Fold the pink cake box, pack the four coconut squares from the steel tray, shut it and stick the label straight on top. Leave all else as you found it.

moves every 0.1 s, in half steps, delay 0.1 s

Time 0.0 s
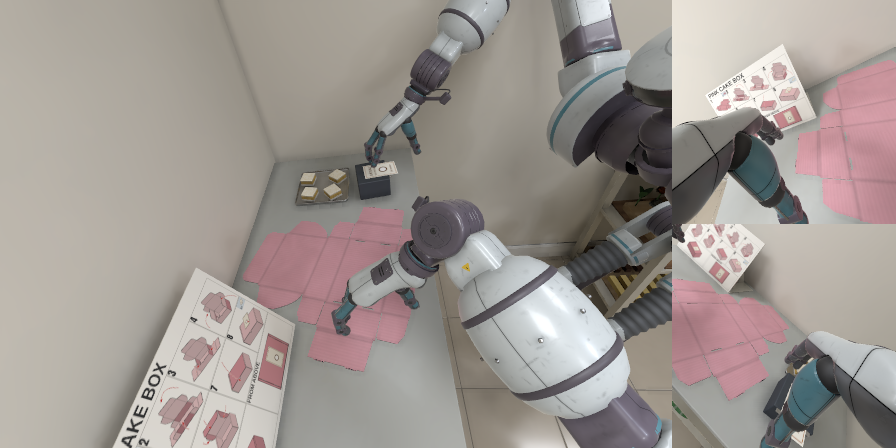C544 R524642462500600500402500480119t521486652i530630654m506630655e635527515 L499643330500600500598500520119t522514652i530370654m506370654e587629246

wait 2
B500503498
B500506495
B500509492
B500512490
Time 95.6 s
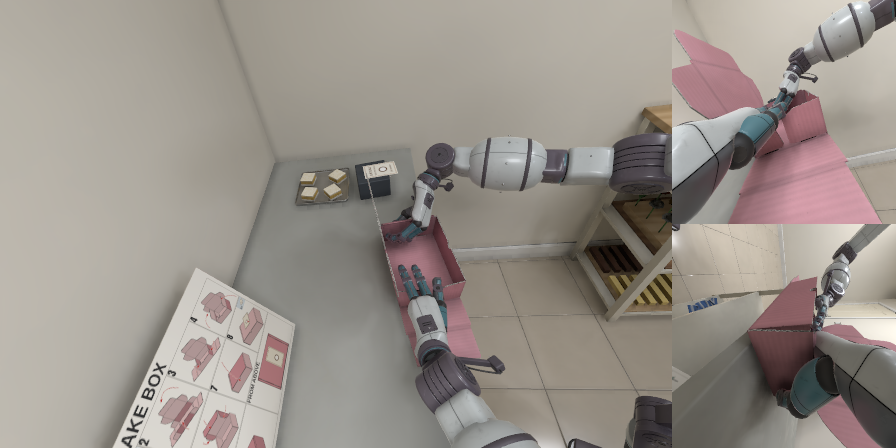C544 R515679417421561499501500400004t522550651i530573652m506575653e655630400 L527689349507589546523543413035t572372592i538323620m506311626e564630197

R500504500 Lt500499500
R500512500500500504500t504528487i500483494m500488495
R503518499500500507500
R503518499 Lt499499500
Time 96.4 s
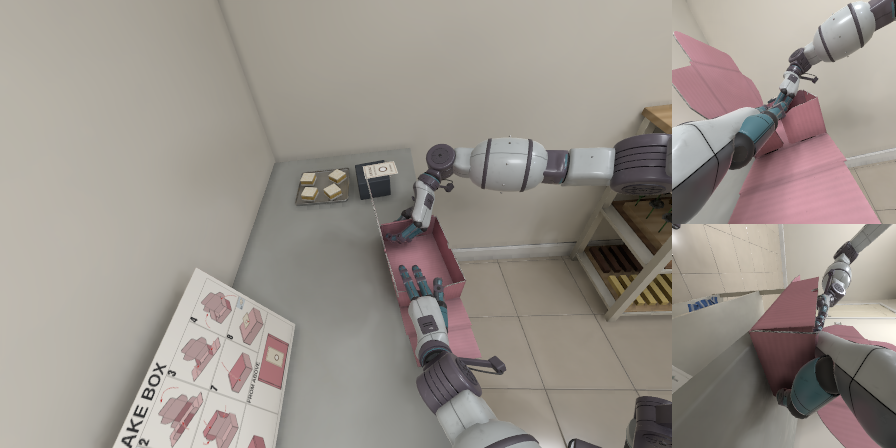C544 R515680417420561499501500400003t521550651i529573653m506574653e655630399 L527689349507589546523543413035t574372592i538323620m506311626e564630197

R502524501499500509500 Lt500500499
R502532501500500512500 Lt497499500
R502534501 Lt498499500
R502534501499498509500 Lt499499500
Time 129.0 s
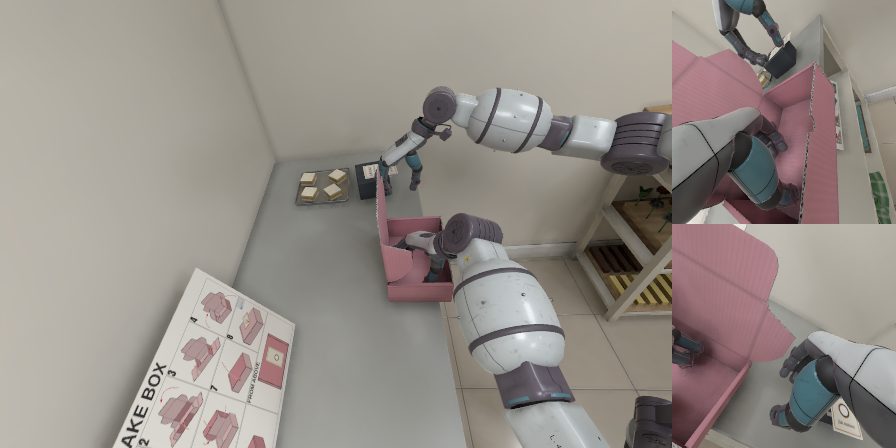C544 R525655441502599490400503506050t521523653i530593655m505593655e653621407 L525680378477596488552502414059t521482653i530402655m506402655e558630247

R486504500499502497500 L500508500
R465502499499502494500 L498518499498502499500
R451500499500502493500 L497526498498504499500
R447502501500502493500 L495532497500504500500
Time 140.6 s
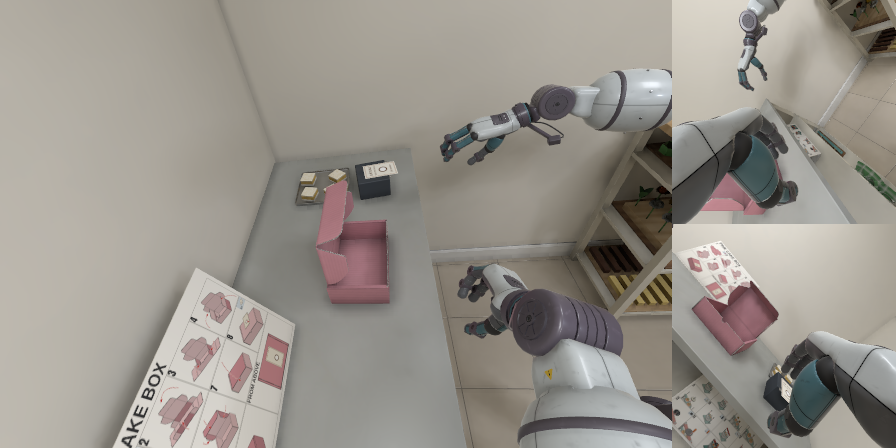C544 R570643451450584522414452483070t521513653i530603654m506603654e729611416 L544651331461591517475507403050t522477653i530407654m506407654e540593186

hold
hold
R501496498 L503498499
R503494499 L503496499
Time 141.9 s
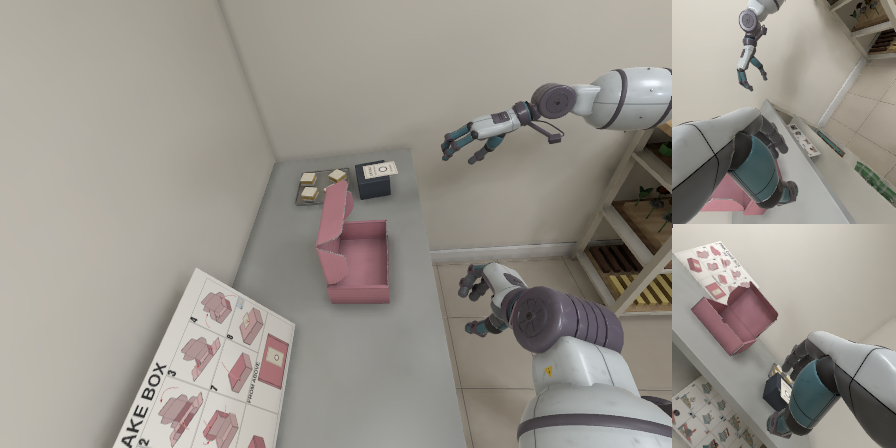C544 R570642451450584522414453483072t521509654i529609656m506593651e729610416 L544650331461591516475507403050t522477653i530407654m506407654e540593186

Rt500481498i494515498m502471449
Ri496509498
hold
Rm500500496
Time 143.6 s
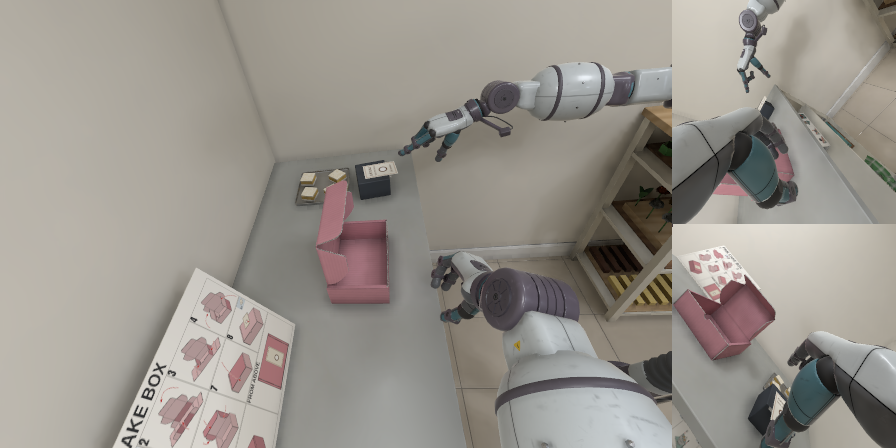C544 R541642462447584515417453471084t521487652i522628653m508554593e703610449 L532650339459591511489507401050t522477653i530407654m506407654e547593195

B530465535
B529466534
B527468533
B525470530
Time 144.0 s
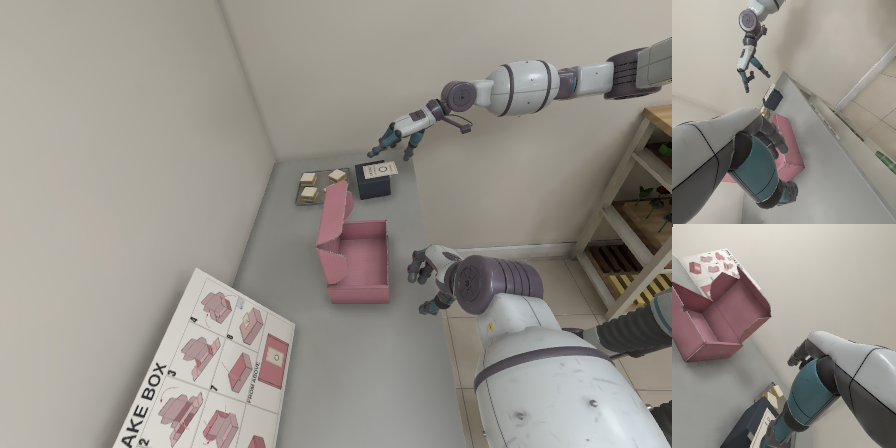C544 R517643467446584509420453463084t521487652i521628653m508554593e679610471 L521650344458591506499507400050t522477653i530407654m506407654e552593202

B522472527
B519476523
B516481519
R502498497 B512486515
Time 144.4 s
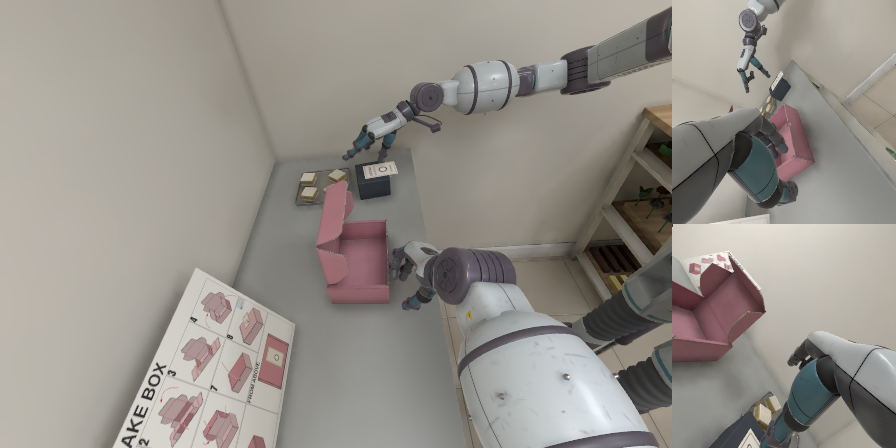C544 R499643469446584504424453456084t521487652i521628653m508554593e660610487 L513650347458591503507506400050t522477653i530407654m506407654e556593208

B508490510
hold
hold
hold
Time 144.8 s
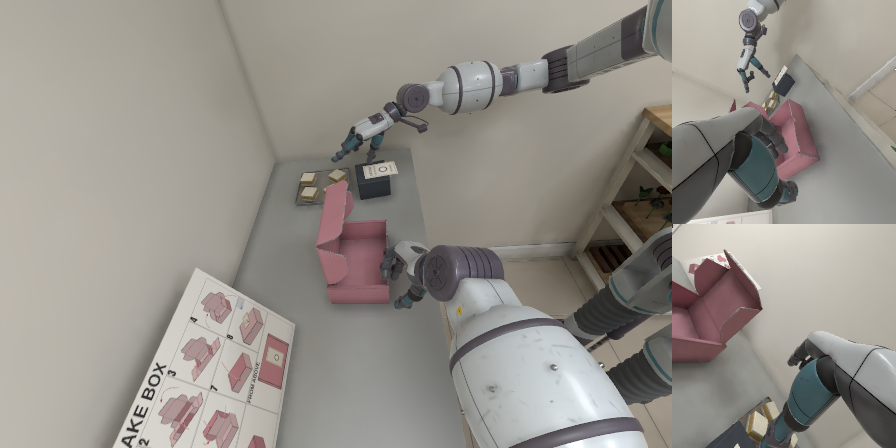C544 R491643470446584503425453454084t521487652i521628653m508554593e652610492 L509650348458591501511506401050t522477653i530407654m506407654e557593210

hold
hold
hold
hold
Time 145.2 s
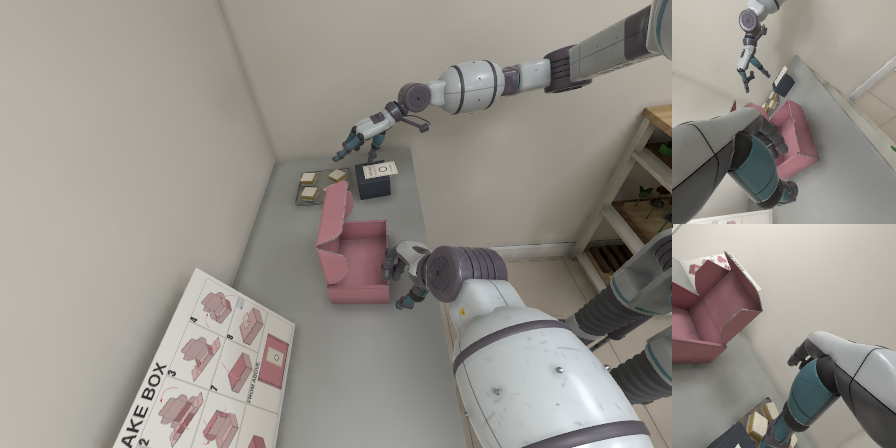C544 R492642469445584503425453454084t521487652i522628653m508554593e653610492 L510650347458591502511507401050t522477653i530407654m506407654e557593210

hold
hold
R472514506511488498500t500502501i500497501
R444530514519476496500t500505501i500494501
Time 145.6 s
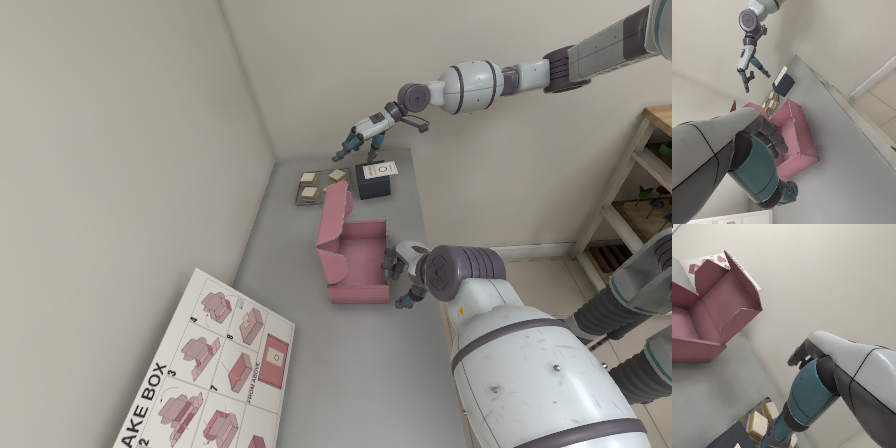C544 R492642469445584503425452454084t521487652i521628653m508554593e652610492 L510650348458591502511507401050t522477653i530407654m506407654e557593210

R429534514523470494500t500509501i500495501
R430536512523470494500t500511501i500495500
R432532513522470495500t500511501i500495500
R436530514525470495500i500494500
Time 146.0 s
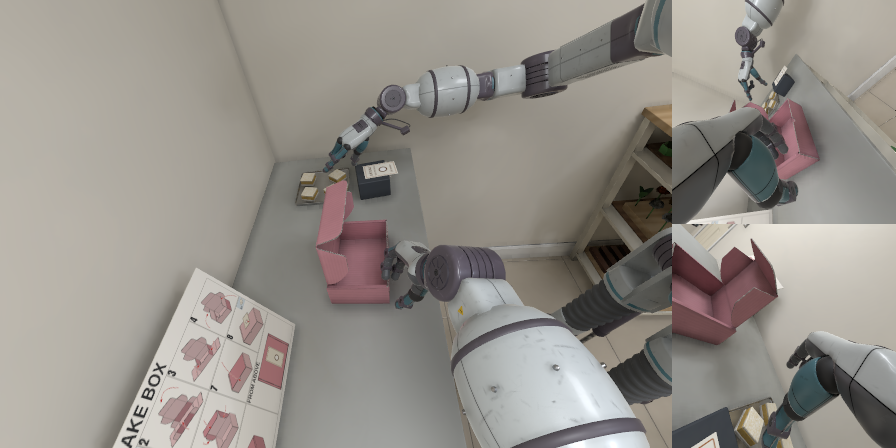C544 R478650472448585506435464433073t521494653i522621655m508554593e634612490 L510650348458591501511506401050t522477653i530407654m506407654e557593210

R436530514525470495500i500493500
R435532513525472495500t500501498i500491500
R433534512523472494500t500505499i500490500
R432532513523472494500t500508499i500489500
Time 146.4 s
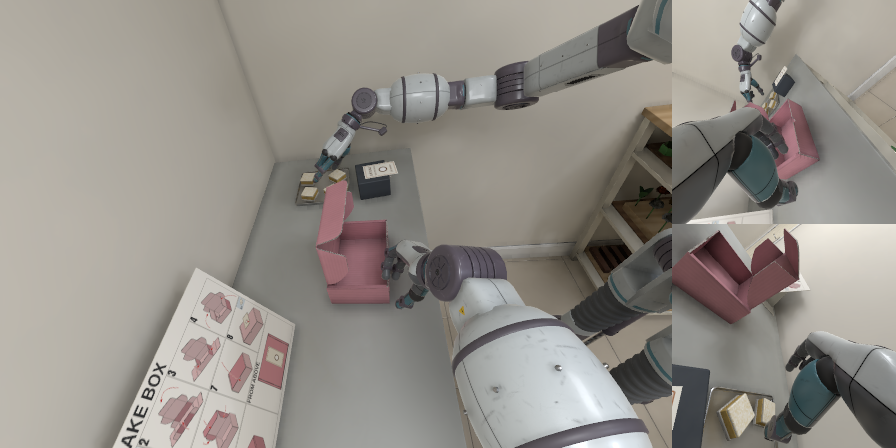C544 R464657476449585509452480415060t522502654i522612655m508554593e613613483 L510650348458591501511506401050t522477653i530407654m506407654e557593210

R434532514526472493500t500510500i500495500
R440530511525474495500t500504500i500495500
R464516508515484495500t500504500
R489506502t500504500
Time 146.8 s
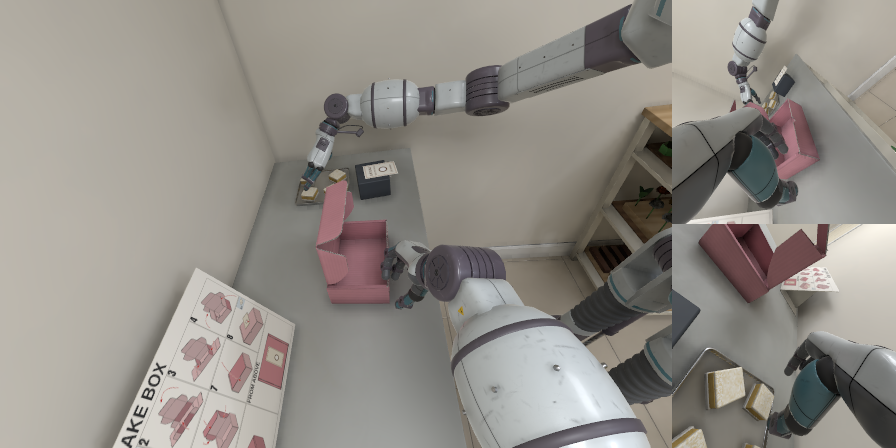C544 R450664478449585512471497404046t522512653i522602655m508554593e589608474 L510650348458591501511506401050t522477653i530407654m506407654e557593210

R502500501503500499500t499500500
Rt500503500i500496500m500500498
R501498503t500501500i499500500m500499500
R497506501t500503500i500498500m500499500
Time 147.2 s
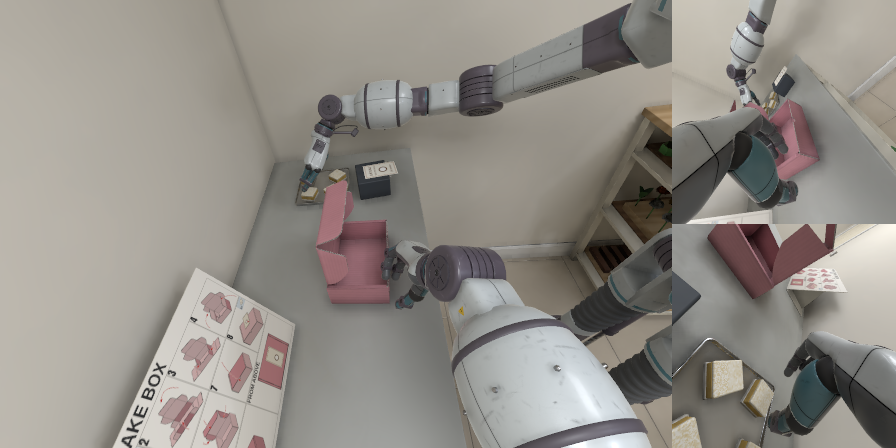C544 R449665479450586514474500403043t521514653i522599655m508555593e586607473 L510650348458591502511507401050t522477653i530407654m506407654e557593210

R491532503500504500500t500501500i500502500m500500501
R486558507500508500500
R487566506500506500500
R493554503
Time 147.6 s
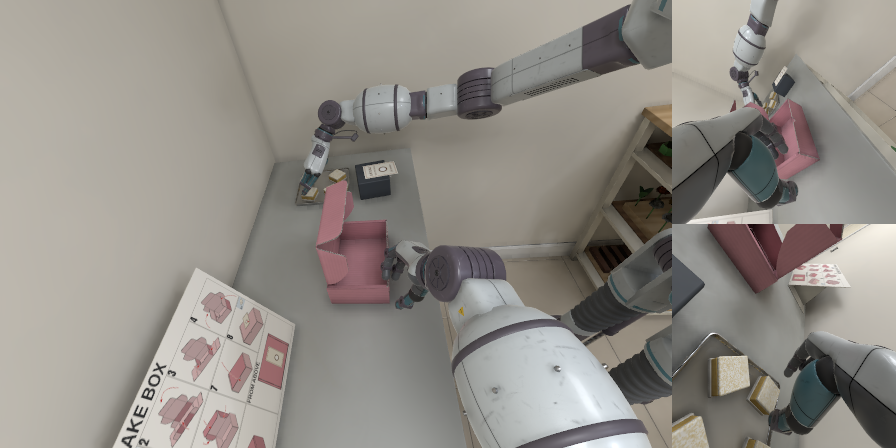C544 R448669480450586514472500404040t521516653i521599655m508554593e584608470 L510650348458591502511507401050t522477653i530407654m506407654e557593210

R499532502
R502512501
hold
Rt500502500i500498500
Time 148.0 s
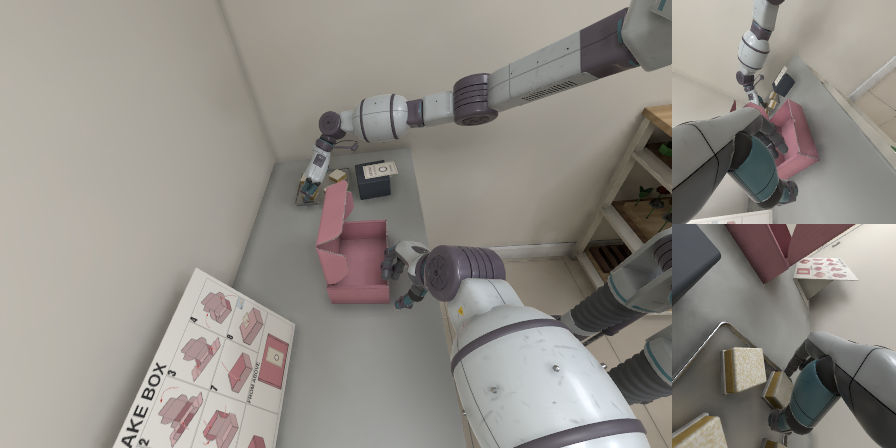C544 R446679480451586515470500405041t521516653i521600655m508554593e581610466 L510650348458591502511507401050t522477653i530407654m506407654e557593210

Rt500505500i500495500
hold
Rt500504500i500495500
Rt500504500i500495500
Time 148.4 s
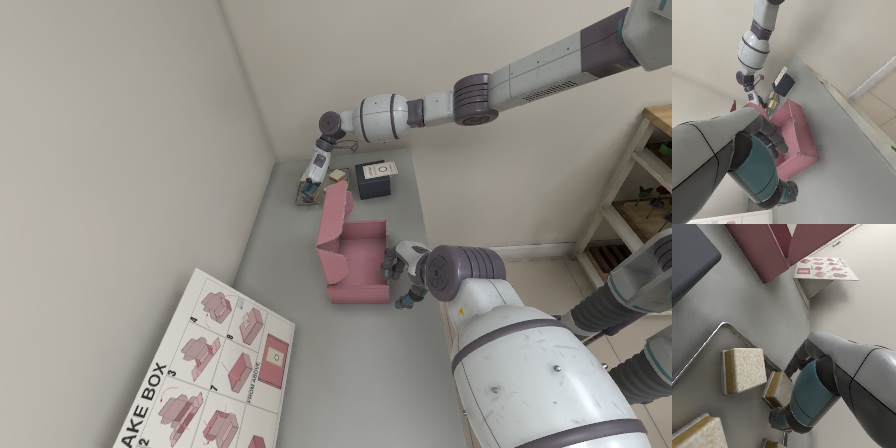C544 R446679480451586515470500405035t521520653i521596655m508554593e581610466 L510650348458591502511507401050t522477653i530407654m506407654e557593210

hold
Rt500499500i500499500
Rt500502499i500496499m500500498
Rm500500496
Rt500504500
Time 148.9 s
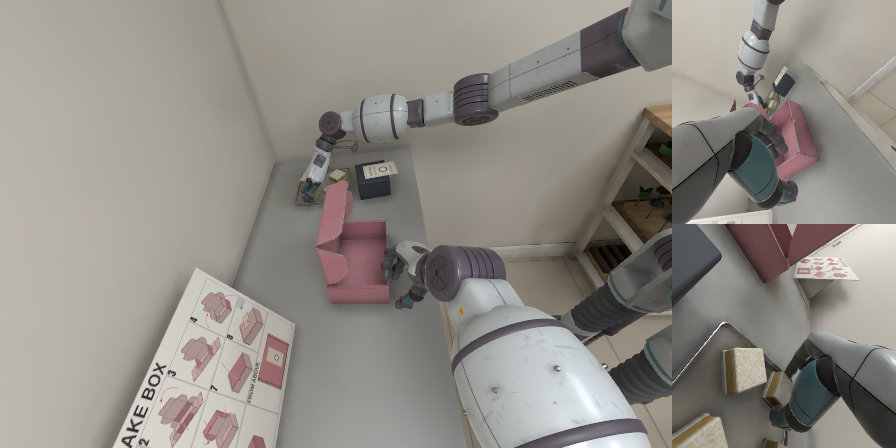C544 R446679480451586515470500405031t521522653i522592655m508554592e581610466 L510650348458591502511507401050t522477653i530407654m506407654e557593210

R500496500m500500496
R500480500m500500497
R500464500i500497500m500500497
R500454500
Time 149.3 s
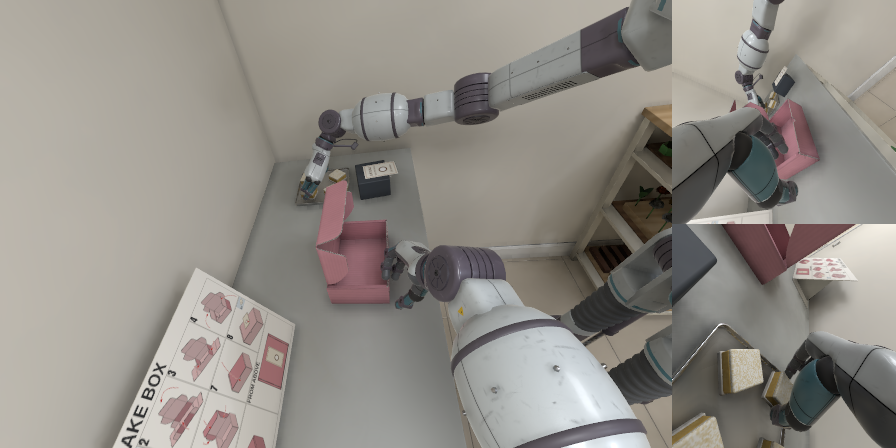C544 R446677480451586515470500405030t521523653i522591654m508554587e582610467 L510650348458591502511507401050t522477653i530407654m506407654e557593210

R500458500
R500474500
Rt500504500i500496500
R500500500
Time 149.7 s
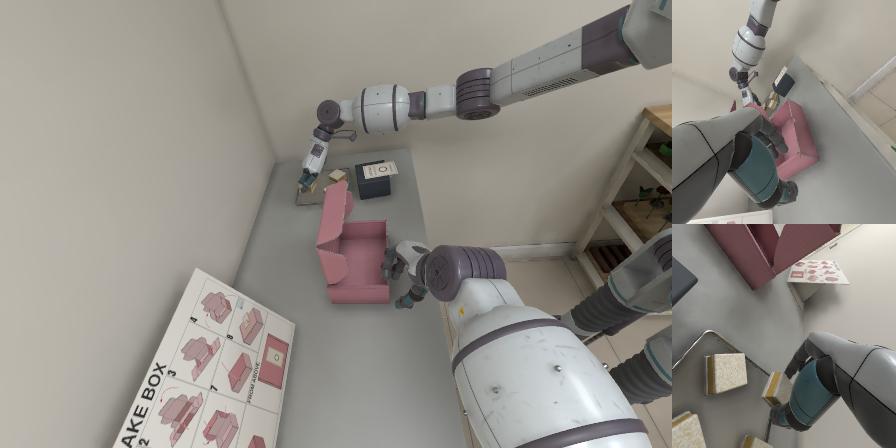C544 R446669480451586516470500405029t521523653i522591654m508554586e583608470 L510650348458591502511507401050t522477653i530407654m506407654e557593210

hold
hold
hold
R523478467500498500500e538506527
R548456433500494500500
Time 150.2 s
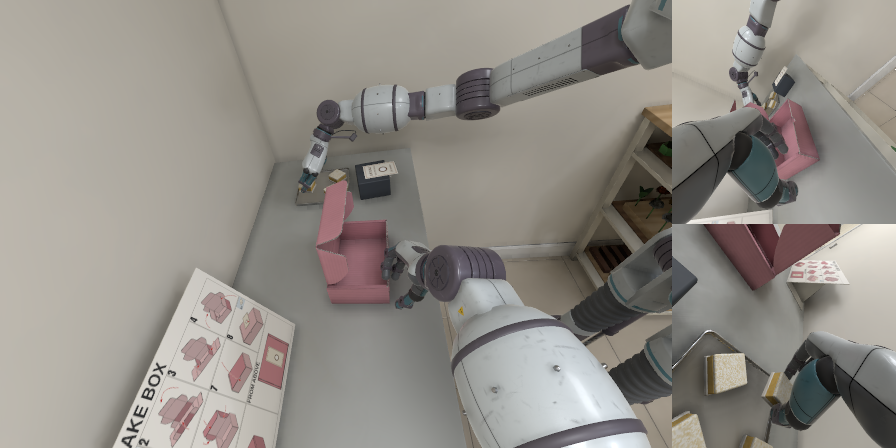C544 R446669480451586515470500405028t521524654i522590655m509554586e583608470 L510650348458591502511507401050t522477653i530407654m506407654e557593210

R564450420500492500500
R567458422497492501500t500505499i500495499
R574470426497492501500
R579482429498492499500
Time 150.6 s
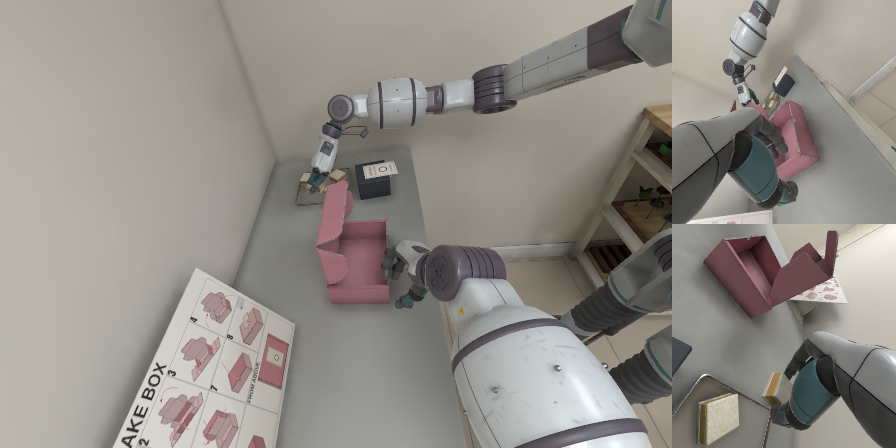C544 R458659465450585514474501403027t521524654i522590655m509554586e599610479 L510650348458591502510507401050t522477653i530407654m506407654e557593210

R584488433498492499500
R587490435497490501500
R592492435497490501500e570490531
R592492435498492499500
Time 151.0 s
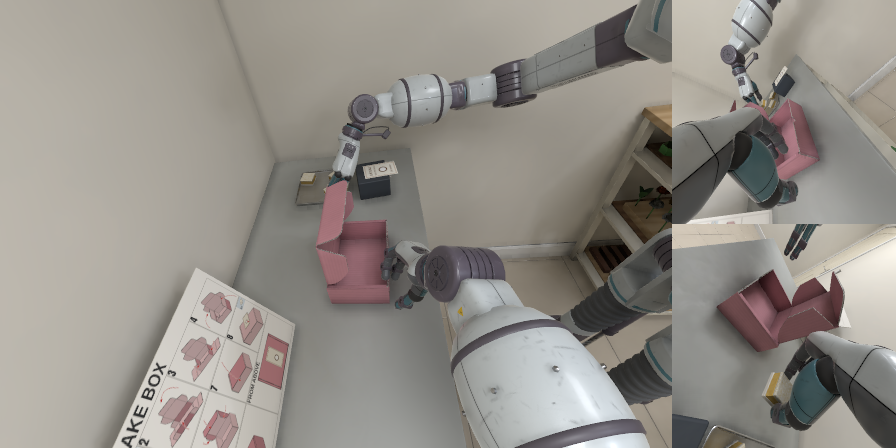C544 R476656450449585511480501402026t521525653i522589655m509554586e615611486 L510650348458591502511507401050t522477653i530407654m506407654e557593210

R587492432498492499500
R579496429497492498500
R560498422498492499500
R539498413498492499500
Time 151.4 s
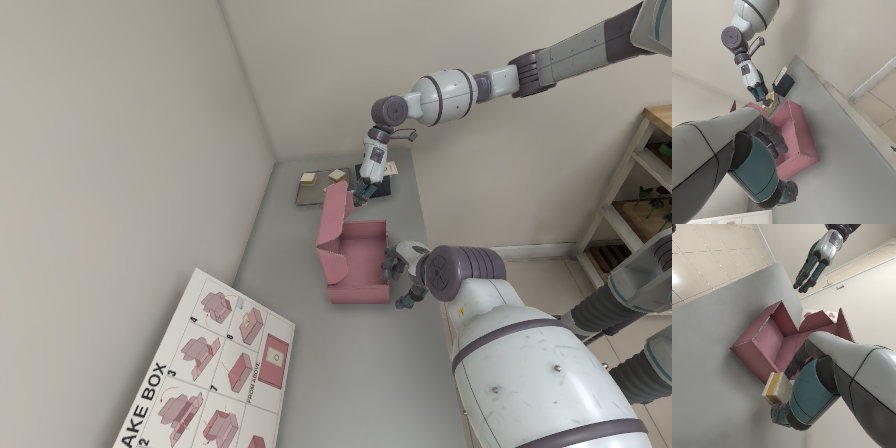C544 R495655435449585508485501401026t521525653i522589655m509554586e629608491 L510650348458591502511507401050t522477653i530407654m506407654e557593210

R517502404498494499500
R497504401498496499500
R482514410498496499500
R470524428500496500500
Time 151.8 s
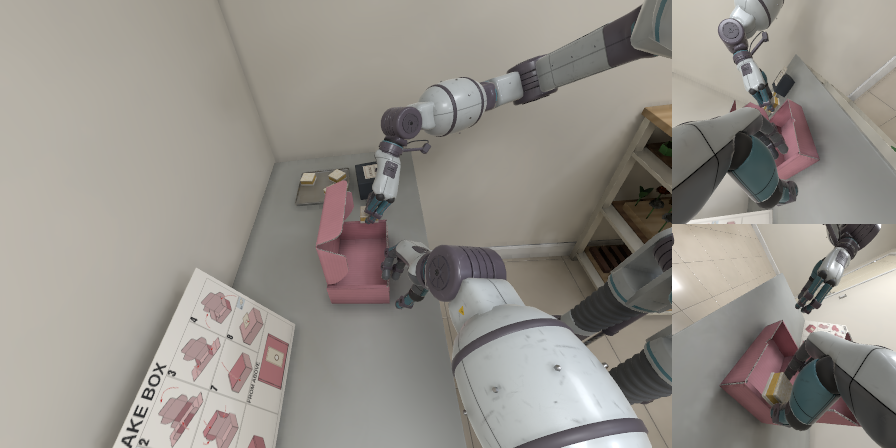C544 R499655415449586506489500401026t521525653i522589654m509554586e626614487 L510650348458591502511507401050t522477653i530407654m506407654e557593210

R461538453
R456548472
R455554485
R458554495
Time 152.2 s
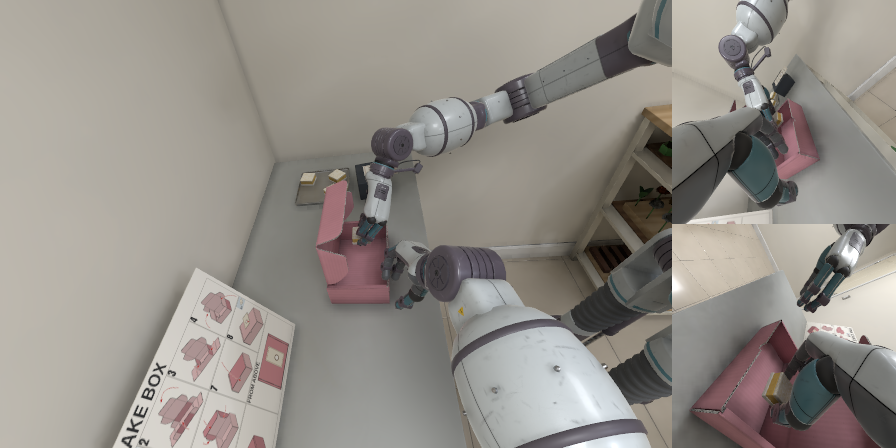C544 R491663404449586505491500400026t521526653i522589654m509554586e617621478 L510650348458591501511507401050t522477653i530407654m506407654e557593210

R465548499
R475546498
R483544501
R487538501t500503500i500497500
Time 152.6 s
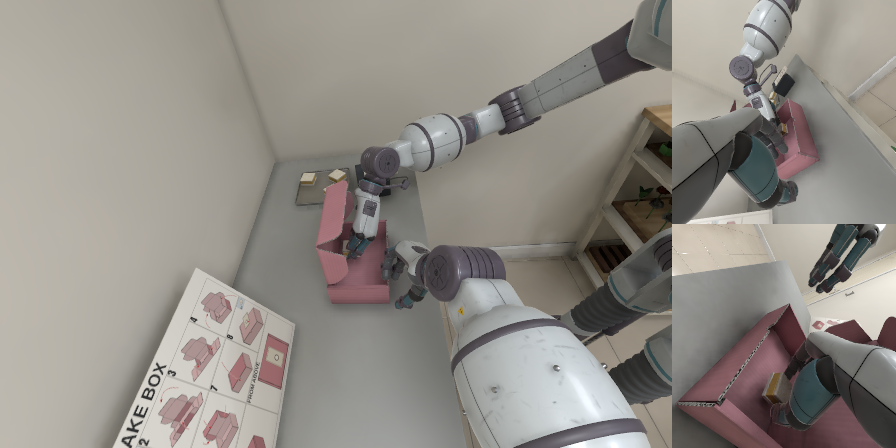C544 R484673403449586505491500400026t521526653i522589654m509554586e612626472 L510650348458591501511507401050t522477653i530407654m506407654e557593210

R493522503t500501500i500499500
Rt500499500i500501500
hold
Rt500499500i500501500
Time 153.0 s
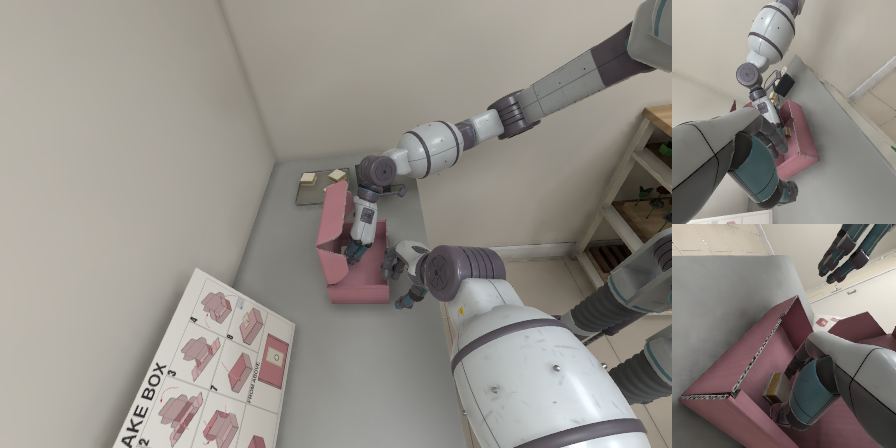C544 R481679403449586505491500400026t521525653i522589655m509554586e611627470 L510650348458591502511507401050t522477653i530407654m506407654e557593210

Rt500499500i500501500
Rt500497500i499503500
Rt500495500i499504500
Rt500496500i500503500
Rt500499500i500502500m500500503
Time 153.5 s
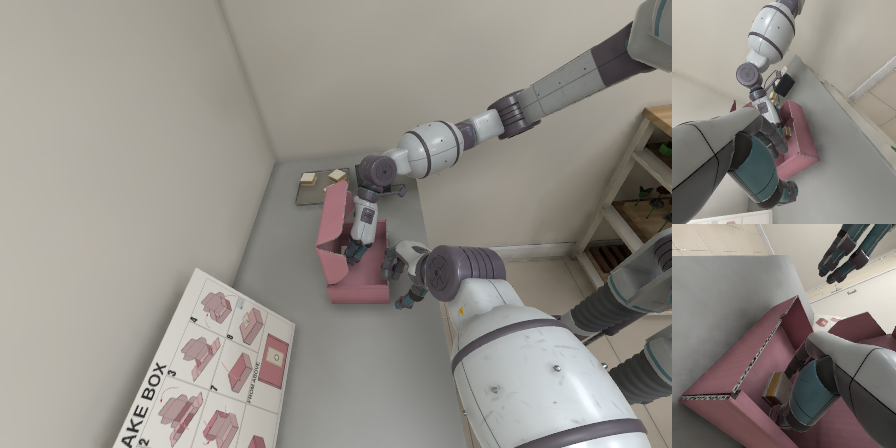C544 R482679403449586505491500400032t521522653i522593655m508554586e611627470 L510650348458591502511507401050t522477653i530407654m506407654e557593210

Rm500500505
Ri500501500m500500505
Rm500500504
Ri500501500
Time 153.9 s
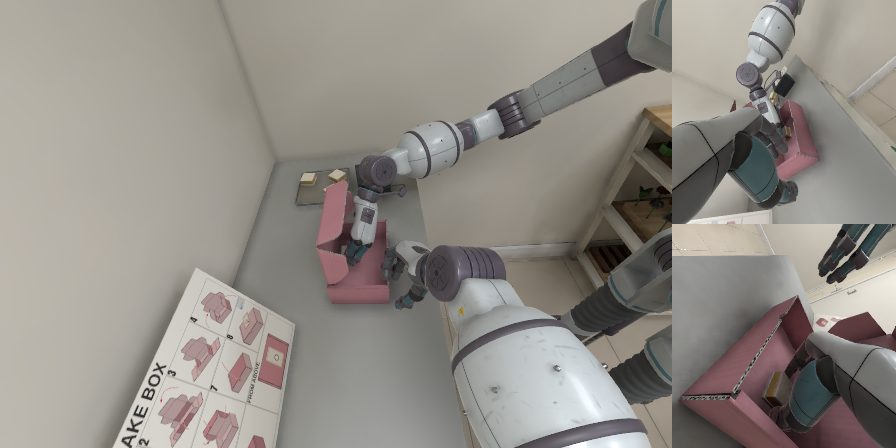C544 R482679403449586505491500400034t521520653i522595655m508554590e611627470 L510650348458591502511507401050t522477653i530407654m506407654e557593210

hold
hold
R514468500
R533434500m500500501
R546420503
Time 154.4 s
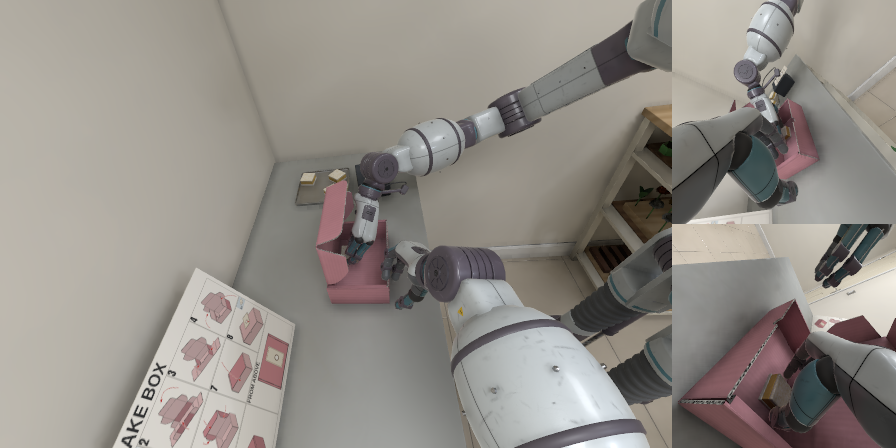C544 R484675403448586505491500400034t521520653i522596655m508554592e612627471 L510650348458591502511507401050t522477653i530407654m506407654e557593210

R552426507
R552436522
R548446540t500498500i500501500
R538464563t500495500i500504500
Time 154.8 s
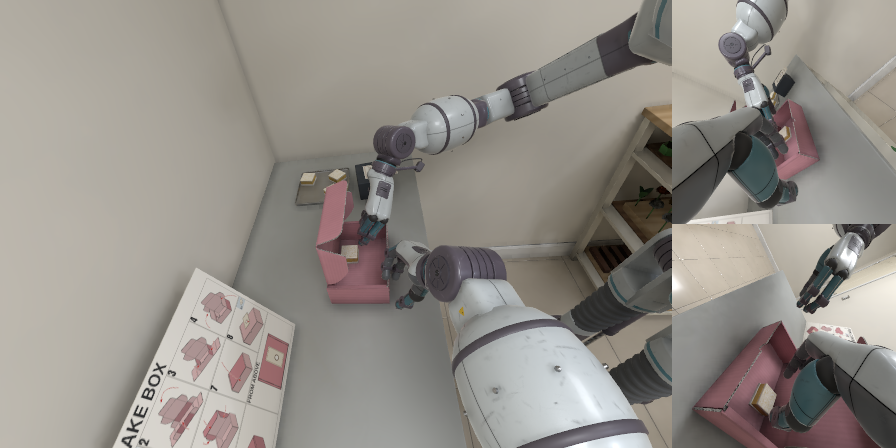C544 R495659406448585505490500400034t521520653i522596655m508554593e619620480 L510650348458591502511507401050t522477653i530407654m506407654e557593210

R527476579i500504500
R515488591498502499500
R504496593498508499500
R491502584498514499500
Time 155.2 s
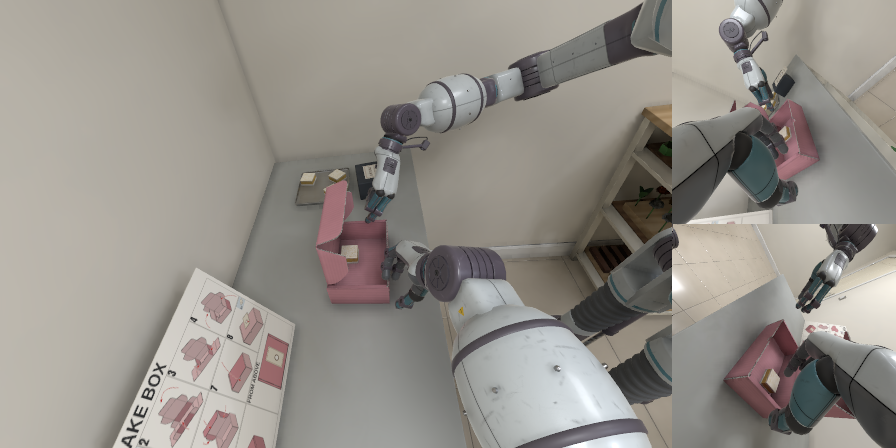C544 R500654421448585505490500401040t521516653i522600655m508554593e629610490 L510650348458591502511507401050t522477653i530407654m506407654e557593210

R478506574501522498500
R465506561501530498500
R455506555500534500500
R453508551500536500500
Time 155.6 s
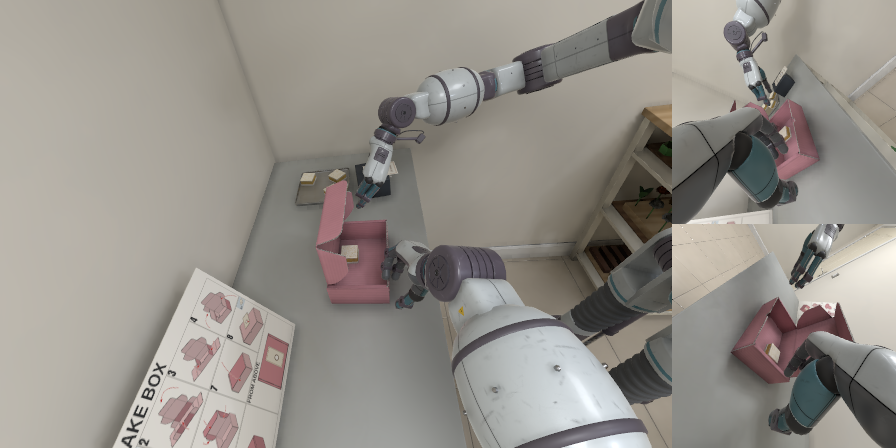C544 R495655439451586514471499404041t521516653i522600655m508554593e632607493 L510650348458591502511507401050t522477653i530407654m506407654e557593210

R453508551500538500500
R451508550500538500500
R452508548502538501500
R450506549502538501500
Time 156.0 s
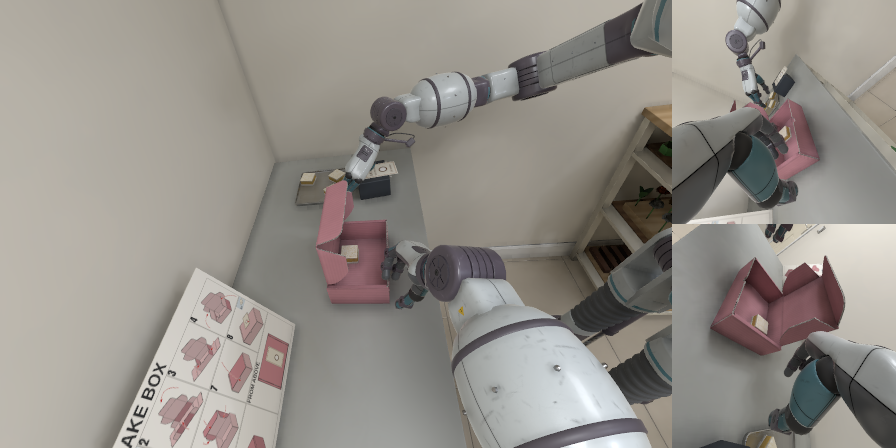C544 R486657450457587524449499414041t521516653i522600655m508554593e628610490 L510650348458591502511507401050t522477653i530407654m506407654e557593210

R450506549500540500500
R450508549500540500500
R451508550502538501500
R450506551502538501500e461532461
